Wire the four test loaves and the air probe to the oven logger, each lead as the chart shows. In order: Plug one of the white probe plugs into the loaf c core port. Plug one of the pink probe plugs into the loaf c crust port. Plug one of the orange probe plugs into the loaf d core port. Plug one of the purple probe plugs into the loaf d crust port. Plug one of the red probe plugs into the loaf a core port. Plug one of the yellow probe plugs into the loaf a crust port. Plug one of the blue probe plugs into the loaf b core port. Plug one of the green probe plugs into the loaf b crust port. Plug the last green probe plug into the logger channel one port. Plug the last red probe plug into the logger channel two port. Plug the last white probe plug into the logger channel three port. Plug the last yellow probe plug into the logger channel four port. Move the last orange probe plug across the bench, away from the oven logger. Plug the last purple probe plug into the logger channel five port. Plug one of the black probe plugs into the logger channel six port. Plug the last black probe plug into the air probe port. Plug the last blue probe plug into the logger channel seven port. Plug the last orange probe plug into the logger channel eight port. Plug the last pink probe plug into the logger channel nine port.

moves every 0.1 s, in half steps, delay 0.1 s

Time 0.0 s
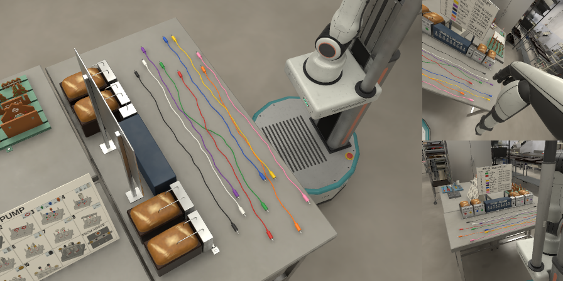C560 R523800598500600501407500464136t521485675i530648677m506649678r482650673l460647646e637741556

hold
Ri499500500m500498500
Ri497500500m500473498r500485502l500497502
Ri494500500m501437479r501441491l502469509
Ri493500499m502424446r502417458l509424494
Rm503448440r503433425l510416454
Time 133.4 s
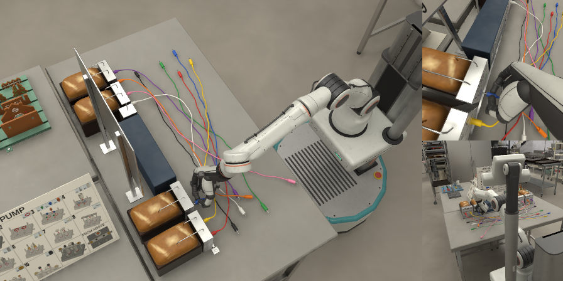C560 R500883408482583447459543580000t525552655i527578656m509564589r485561579l468560572e613806478

R494498498t501506497i501493496
R494496498
R492498498
R492498496t501507497
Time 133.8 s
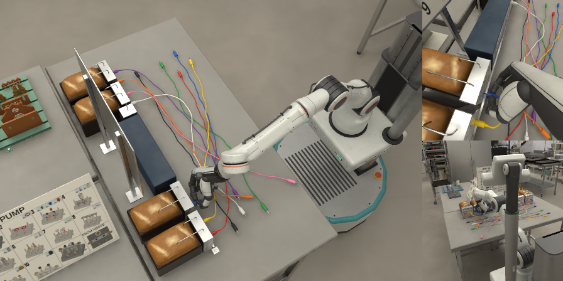C560 R499883407482582446459543580000t524551655i527578656m509564589r485561579l468560572e611808477

R492496496t502509496i501492495
Rt502510496i501490495
R498498500t503512495i502489494
Rt503513494i503487493
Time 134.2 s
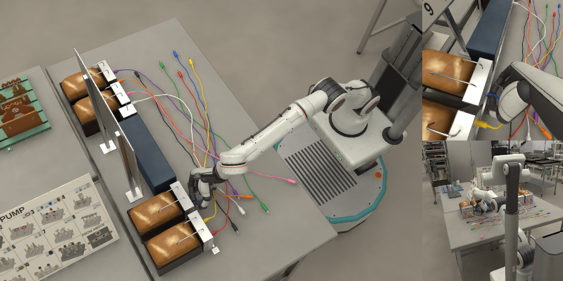C560 R498883407482582446459543580000t524552655i526578656m509564589r485561579l468560572e611809477

Rt503515493i503486492
Ri502485491
hold
hold
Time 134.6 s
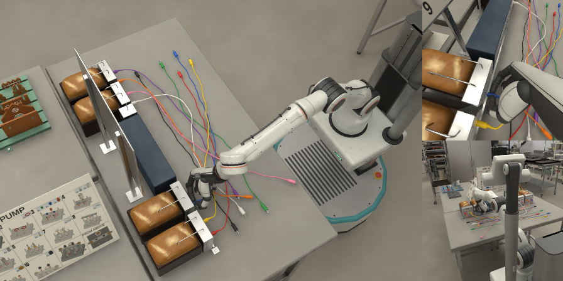C560 R498883407482582446459543581000t524552655i530578657m509564589r485561579l468560572e611809477

hold
R500494502t503512494i499487492
R502494502t501505498i499495497
R510496506500500502500t500499500i501500500l500500501
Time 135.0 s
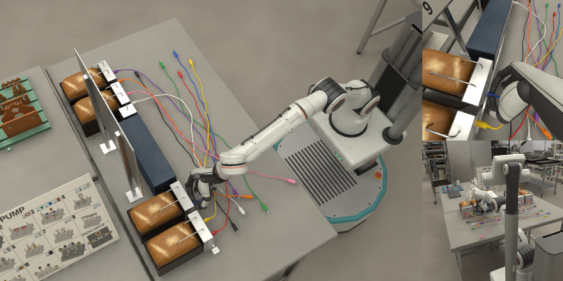C560 R498883407482582446459543580000t524552655i529578657m509564589r485561579l468560572e611809477

R520500510498500504500i501502500l500500501
R524504512498500504500t500498500i501502500l501500500
R522506510498502504500t500497500i500503500l501500500
Rt500494500i500506500m500499502r500499501l501499501
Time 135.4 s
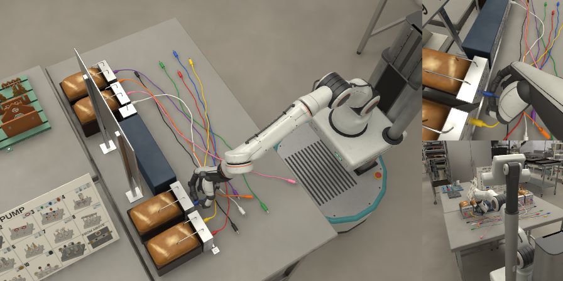C560 R502884408479581445459543580003t524549655i530582657m509564589r485561579l468560572e615803479

R506500502t500496500i497507500m500499508r500498506l501497504
Rt500499500i497504500m500497510r500498505l501497508
Ri497501500m500498510r500498508l501499505
Rt501501500i498500500m499500508r500500506l501500502
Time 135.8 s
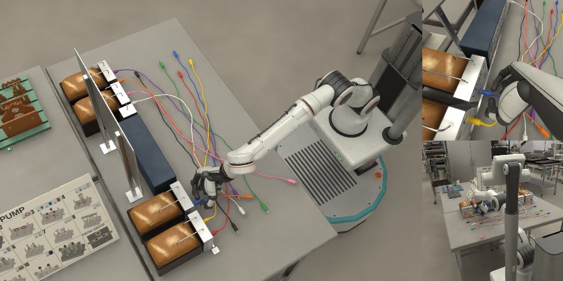C560 R502884408479581446459543580007t524546655i527587657m509561601r485558587l469557579e616803480

Ri498500500r500501505l501500502
Rt501504500i499497500m500501504r500499505l501499506
Rt500505500i500495500m500500502
Ri500495500
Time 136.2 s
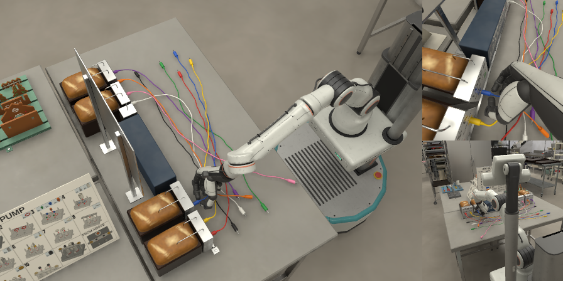C560 R502884408479581446459543580001t525550655i526584657m509562605r486557593l470556584e615803480

Rt499503500i500495500
Rt500503500i500495500
Rt500503500i501494500
Rt500504500i501494500
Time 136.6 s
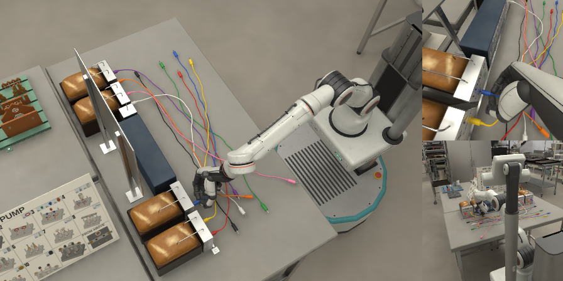C560 R502884408479581446459543580000t524553655i526579658m509562605r486557593l470556585e616803480

Rt500501498i500497498
Rt501505497i501495496m500500497r500501497l501500497
Rt502511495i502489494m500500495r500500496
Rt502510496i502490495r500500496l501501496
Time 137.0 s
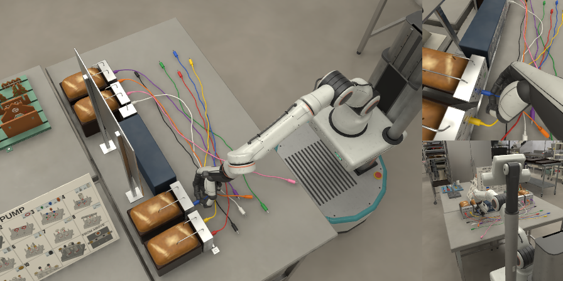C560 R502884408479581446459543580000t524554654i526577656m509562602r486557591l470556582e616803480

R498496500t501507497i501493497m500500495r500500496l501501496
R496496498m500500496r500501496
R494496496t502509496i502492496m500500496r500501496l501501497
R490496494t502510495i502490495m500500496r500501496l500501497
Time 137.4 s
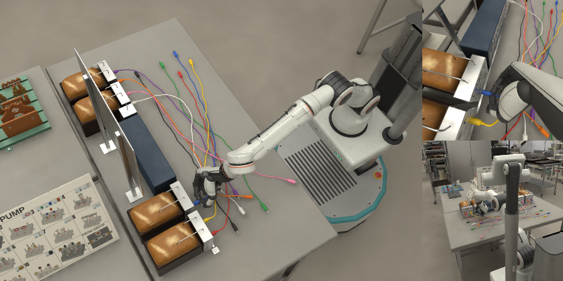C560 R502884408479581446459543580000t523555654i527577657m509562596r486558585l470558577e615803479

R488496494t503512495i502489494m500500496r500501496l500501497
R488494492t503513494i502487493m500500496r500501496l500501497
R486494490t503514493i502486493m500501496r500501497l500501497
Rt504515492i503486492r499502497
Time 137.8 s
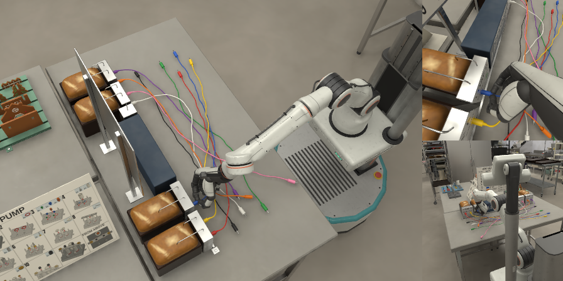C560 R501884407479581446459543581000t522555654i526577656m509563591r486559581l469559573e614805478

R494494498t504515493m500502498
R500496500r499502499
R502494502
R504492502
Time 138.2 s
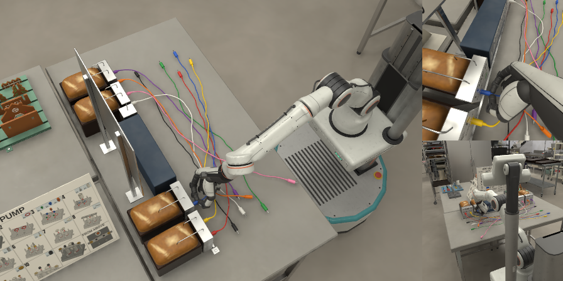C560 R501884408478581446459543581000t525555655i530577657m509564589r485561580l469559573e615804479

hold
hold
hold
Rt501512493i499486492m500499501
R500496502t500503497i498495496m500498507r500498505l501498505
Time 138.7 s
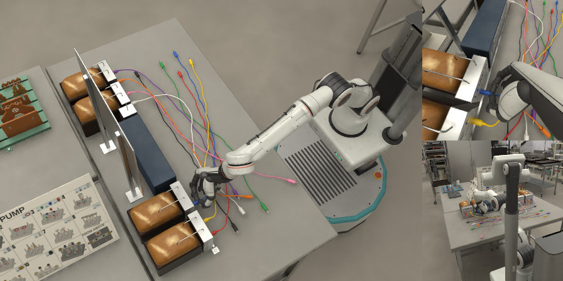C560 R501884408479581446459543580000t524555655i528577657m509564590r485561580l469559573e615804479

R500498502t500493500i499507499m500497511r501497512l502496507
Rt501489501i499512500m500499508r500499508l501498506
Rt500489502i497512501m500500504r500500503
Rt500495500i498506501m500501506r500500503l500500502
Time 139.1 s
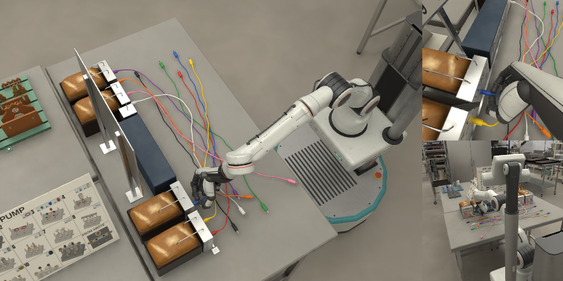C560 R501884408479581446459543580008t525545656i525588656m509561600r486558589l470556580e615804479

Rm500500503r500498504l500500502
R500498502t500501499i500499500m500500503r500500503l500500502
R502496504m500500502r500500502l500500503
R504482514r500500501
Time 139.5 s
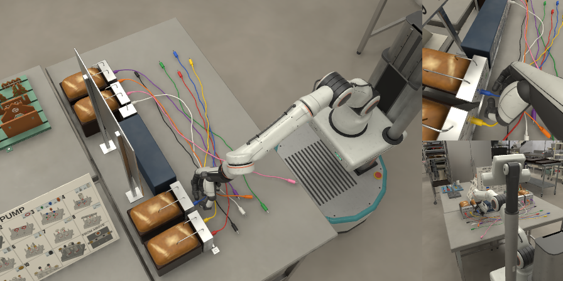C560 R501884408479581446459543580010t524544655i525589657m509561604r486557593l469556582e615804479

R510466522500498500500
R527462525500486504500l501500501
R541470525500474508500
R546482521502468510500
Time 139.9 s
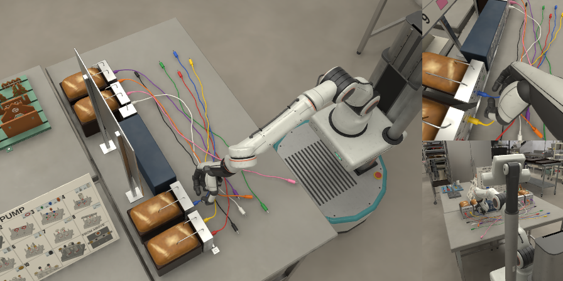C560 R507877412482580444449541575009t524545655i525589657m509561605r486557594l470556585e622796485

R546492515502466510500
R542500509502466508500
R540500507502466508500
R536502505502468510500
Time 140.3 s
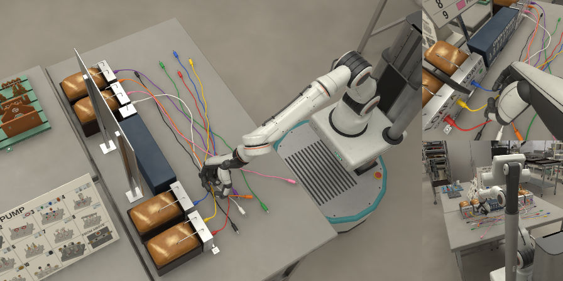C560 R515877414490581442430536562009t524545655i525589657m509561605r486557594l470556585e631788493

R536502505502468510500
R534502503502468508500
R532500503502466510500
R532502503502466510500
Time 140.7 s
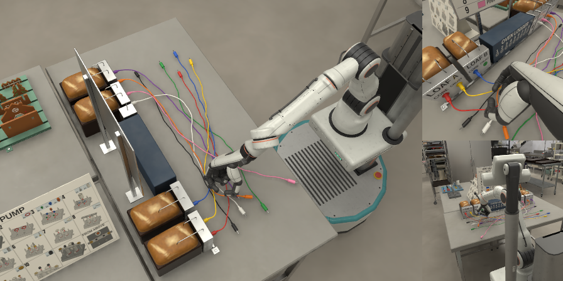C560 R524878414500582442413528540009t524545655i525589657m509561605r486557594l470556585e636785497

R534502503502466508500
R532502503500466508500
R532502503500466510500
R532500503502466510500
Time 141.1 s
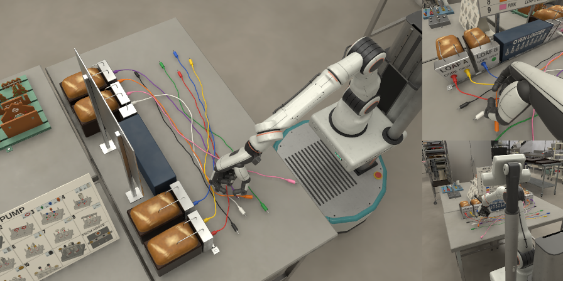C560 R531879415508583445404522519009t524545655i525589657m509561605r486557594l470556585e640783501

R532500503502466508500
R532500503500466508500
R534502503500466508500
R536502501500466510500
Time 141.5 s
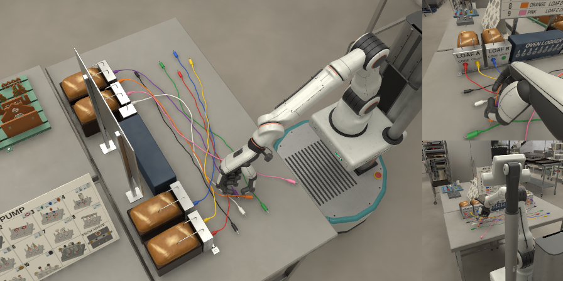C560 R539880415516585450401513491009t524545655i525589657m509561605r486557594l470556585e642781504

R536502501500466510500
R536500501500466508500
R538502501502466508500
R542502499500466508500
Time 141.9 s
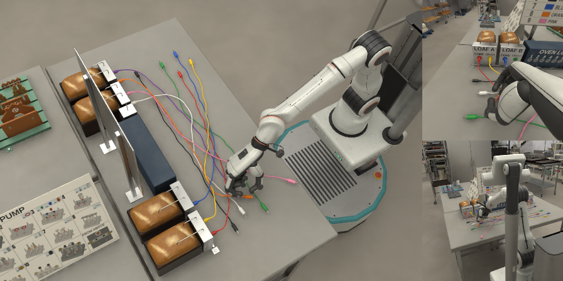C560 R546881416521587456405507469009t524545655i525589657m509561605r486557594l470556585e644781506

R546504501500466508500
R548510503500466508500
R550516501502468508500
R540524501500478504500
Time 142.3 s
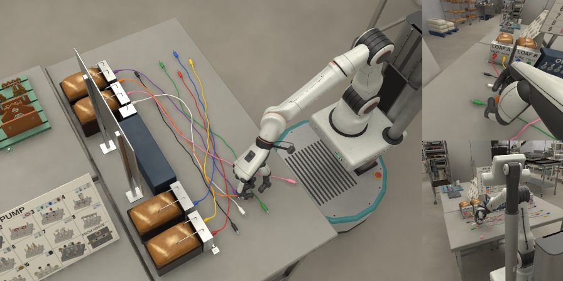C560 R556883416524590463416501446009t524545655i525589657m509561605r486557594l470556585e646780507

R526526501500488500500
R510518502
R504506502500498498500
hold
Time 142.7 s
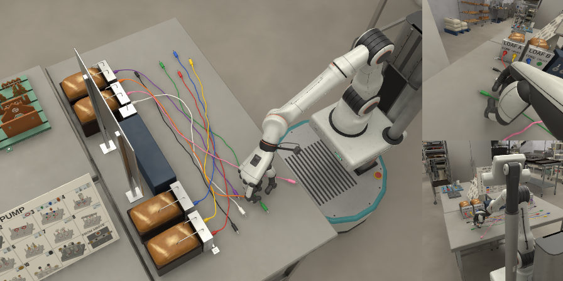C560 R561888416526590466421500439009t524545655i525589657m509561605r486557594l470556585e645780506

hold
R504504486498508500500
R505512470498514502500
R507522466500514502500
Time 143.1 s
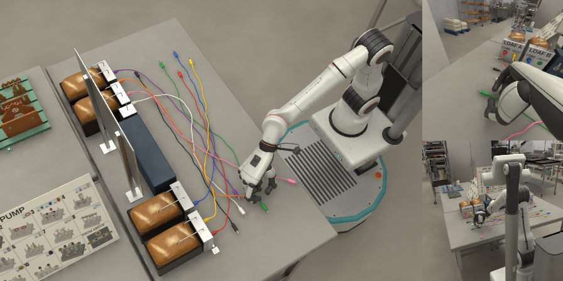C560 R562889413524590464418500443009t524545655i525589657m509561605r486557594l470556585e645780505

R503528472500512500500
R502530482
R502528492
R502516500
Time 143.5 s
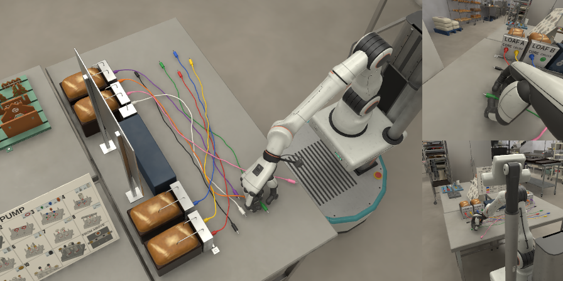C560 R562895408523590463415500447009t524545655i525589657m509561605r486557594l470556585e643782502

hold
hold
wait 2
Rt499502501i500498501
Rt499504500i500496500
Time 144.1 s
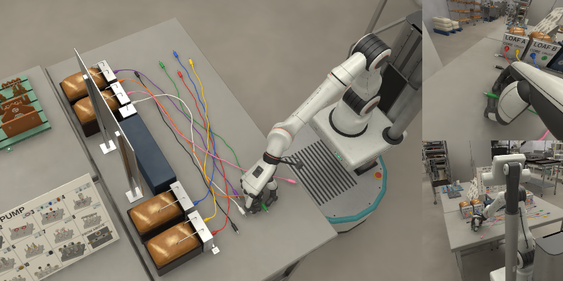C560 R562896408522590463415499448008t525545654i525588656m509561605r486557594l470556585e643782502

Ri500495500
Rt500503500i501495500
Rt499502501i500496501
Rt499502501i500496501
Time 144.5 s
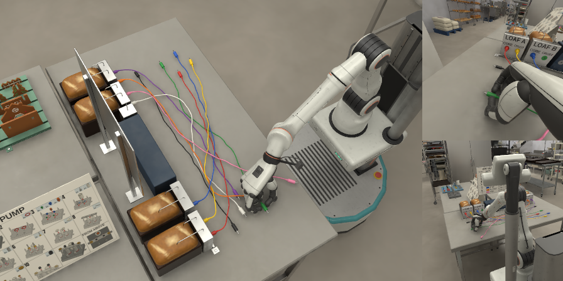C560 R562896408522590463415499448001t525549654i526582656m509561605r486557594l470556585e643782502

Rt499503500i500495500
Rt499501499i500498499
Rt500507497i501493496m500500497r500500497l500500497
Rt501512494i502488493m500499495r500500496l501500496
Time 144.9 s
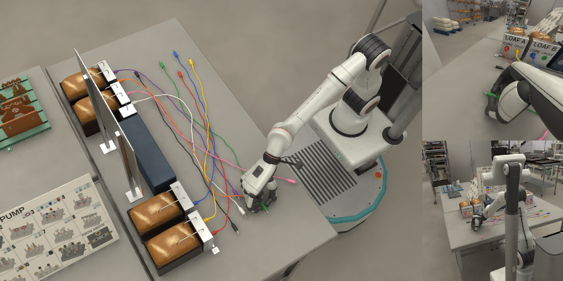C560 R562896408522590463415499448000t525550654i526580656m509561604r486557593l470556584e643782502

R500502502t501514494i503487493r500500496
R500490502t501515494i503487493m500500495r500500496l501501496
R500476502500502500500m500500495r500500496
R498456504498510498500t502513494i501488494m500500496r500501496l501501497
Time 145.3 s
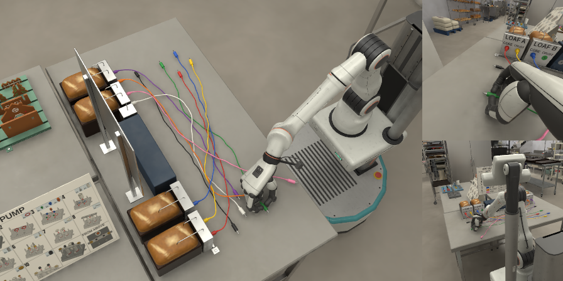C560 R562895408522590463415500448000t524552654i528578656m509561598r486557588l470557579e644781503

R494444506496518496500t502508497i500492497m500500496r500501496l500501497
R482446512496526492500t502509496i501492496m500500496r500501496l500501497
R470456517496532490500t502511495i502490495m500500496r499501496l500501497
R462468521496534490500t502512494i502489494m500501497r499501497l500501497
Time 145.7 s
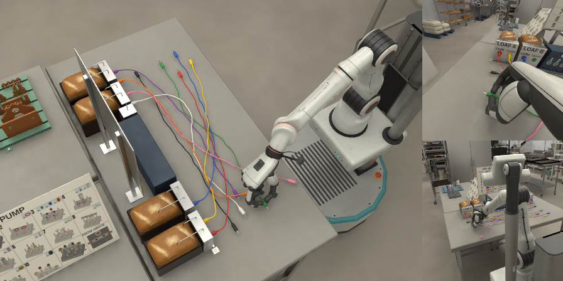C560 R559884410520588457407502462000t525552654i527578656m509561593r486558583l470558575e649779507

R458480523496534490500t502514493i502487493m500502498r499501497
R460490521496534490500i502487492m500502498r500502498
R460496521496534490500t502516493i502485492m500502498
R462498521496534492500r500502499
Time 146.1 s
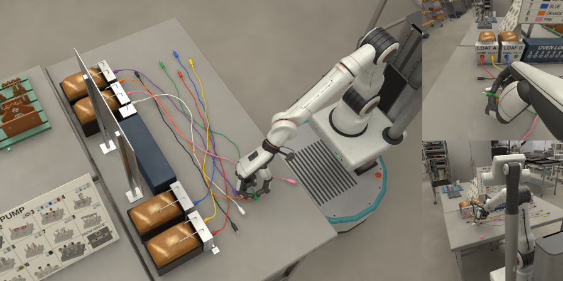C560 R549880414514584448401510490000t525552654i528578656m509563589r486560580l469559573e649779507

R464500521498536490500
R466502519498534490500
R464502519496534490500
R464500519496536492500
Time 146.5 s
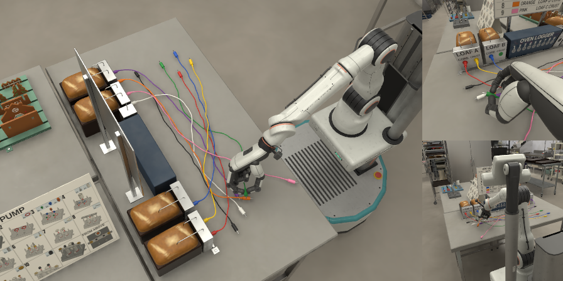C560 R541880417507582443402517512000t525552655i529578657m509564589r486561580l469559573e647780506

R466500519496536492500
R466500519498534490500
R466500519498536490500
R466498519496536492500
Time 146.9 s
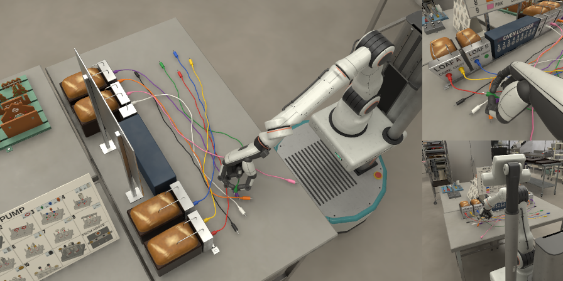C560 R533880421497579439410525537000t525552655i529578657m509564589r486561580l469559573e644781504

R464500519496536490500t503516491
R462500517496534490500
R462500517496534490500
R460500517496534490500
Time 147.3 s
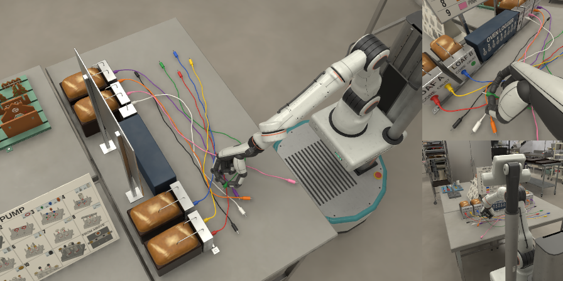C560 R523880425485577438428535560000t525552655i529578657m509564589r486561580l469559573e640783501

R456502515496534490500
R450504511496534490500
R448508505496532492500
R454510497498524494500
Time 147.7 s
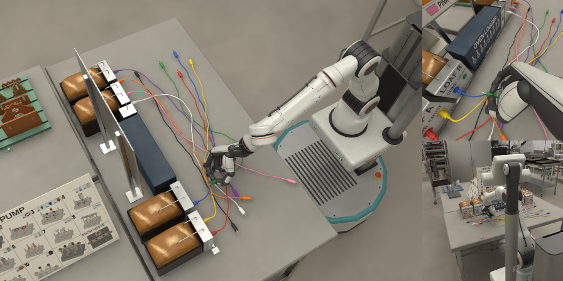C560 R513881427477576440446541573000t525552655i529578657m509564589r486561580l469559573e631787495

R464510491498514496500
R480506492500506500500t504516491
hold
Rt504515493i499487493
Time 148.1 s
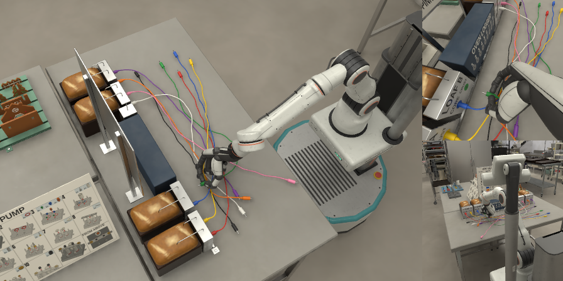C560 R506883426473577442454543578000t526552655i529578657m509564589r486561580l469559573e626791492

Rt503510495i498491495r499501499l500501499
Rt502507496i499494497
hold
R498498500500500498500
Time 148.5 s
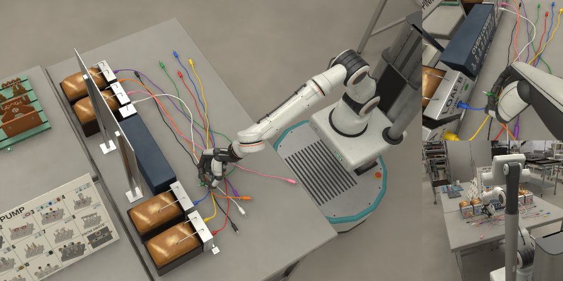C560 R506883426473577442454543578000t526551655i526578657m509564589r485561579l468560572e626790492

R480496492506494490500i501495497
R462496485510488482500
R456500481512488480500t502510496i501493497
R460500481510490482500t502511495i502491496
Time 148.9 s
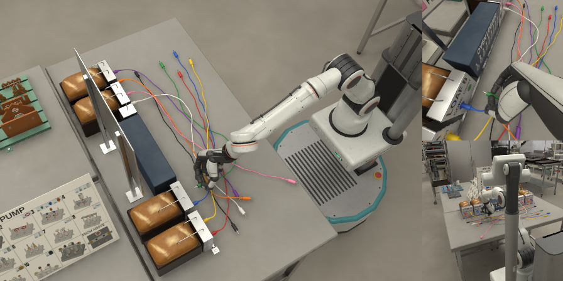C560 R501883424483582445454543578000t526552654i526578656m509564589r485561579l468560572e616799487

R470498483504494490500t502513494i502490495
R480498488t502514493i502488494
R486498492t502515492i502487493
R488496496t502514493i502488494
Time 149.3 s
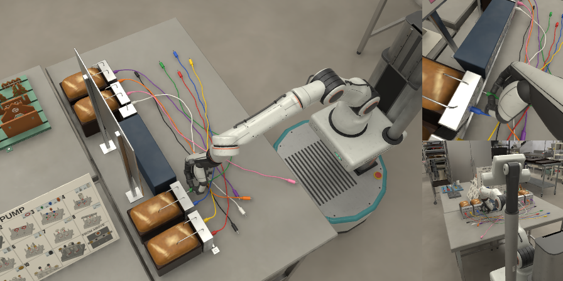C560 R495883420491584447454543578000t526552655i526578657m509564589r485561579l468560572e609806483

R490498496t502510495i502492496
R492498496t502507496i501494497
R494498498
R494496498
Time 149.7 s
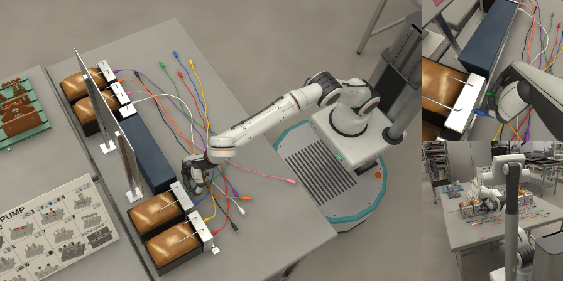C560 R493883419491584447454544577000t526552655i526578657m509564589r485561579l468560572e607809482

R492496496
R492498496t501509496i501493497
Rt502511495i502491496
R498500500t502513494i502490495
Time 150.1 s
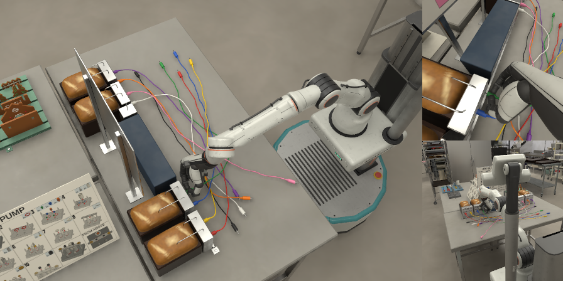C560 R492883418490584447454543577000t526552655i526578657m509564589r485561579l468560572e606810482

Rt502514493i502488493
Rt502515492i502487492
Rt502512494i502489494
R502498502t501504498i501496498
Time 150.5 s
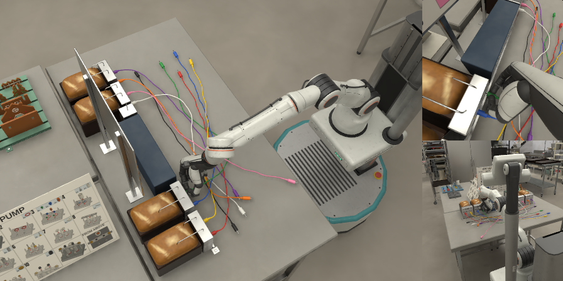C560 R491883418490584447454543577000t526552655i526578657m509564589r485561579l468560572e606810482

R504498502t500499500i500501500
R510502506498506504500t500498500
R518504508496510508500t500498500i500502500
R522504508494512510500t500497500i500503500
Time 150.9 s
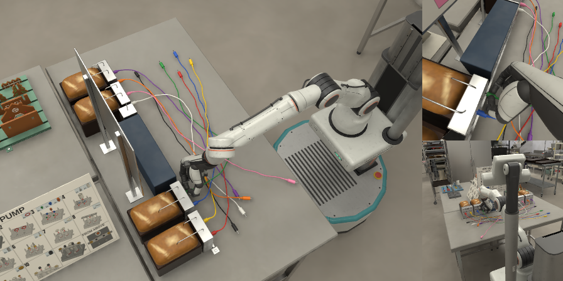C560 R492883419487583446455543578000t526550655i526579657m509564589r485561579l468560572e609806483

R520504506496512508500t499494500i499508500m500499503r500499502l500499502
R514504504498508504500t499495500m500499508l501496504
R506500502498504502500t499498500m500499508r500497509l502495506
Rt499501500i500501500m499500509r500498505l501499505
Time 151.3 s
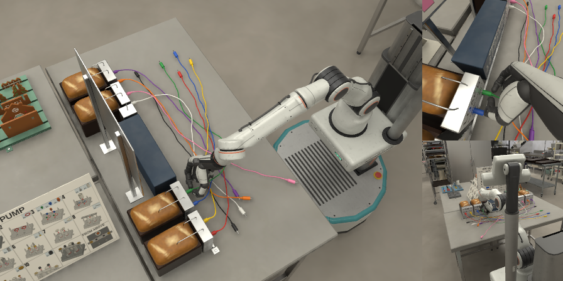C560 R495884420479581445458543580009t525545655i525587657m509563594r485560581l469557575e613802484

Rm499499508r500498509l501500504
Rm500498506r500499507l501500502
Rm500500503l501500502
Rt500503500i500497500m500501502r500500503l501499505
